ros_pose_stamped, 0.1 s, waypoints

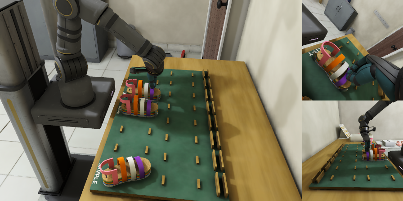R 372 46 84, 0 0 -100, -1 100 0, 0, tips 13 34 103, 17 46 105, 4 47 105. Base. Camera 448 -791 650, -8 79 -61, 99 10 1
pose: {position: {x: 0.3722, y: 0.0463, z: 0.0841}, orientation: {x: 0.007, y: -1.000, z: -0.001, w: 0.001}}
gripper: {position: 0.0000}
thumb: {thumb_x: 0.0132, thumb_y: 0.0341, thumb_z: 0.1031}
index: {index_x: 0.0174, index_y: 0.0461, index_z: 0.1045}
middle: {middle_x: 0.0036, middle_y: 0.0470, middle_z: 0.1047}
base: {forward: 0.0000, left: 0.0000, turn_left: 0.000}

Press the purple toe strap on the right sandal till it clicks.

pose: {position: {x: 0.3674, y: -0.0045, z: 0.0841}, orientation: {x: 0.004, y: -1.000, z: -0.001, w: -0.005}}
gripper: {position: 0.0061}
thumb: {thumb_x: 0.0123, thumb_y: 0.0300, thumb_z: 0.1048}
index: {index_x: 0.0176, index_y: 0.0492, index_z: 0.1051}
middle: {middle_x: 0.0036, middle_y: 0.0484, middle_z: 0.1052}
base: {forward: -0.0001, left: -0.0001, turn_left: 0.000}
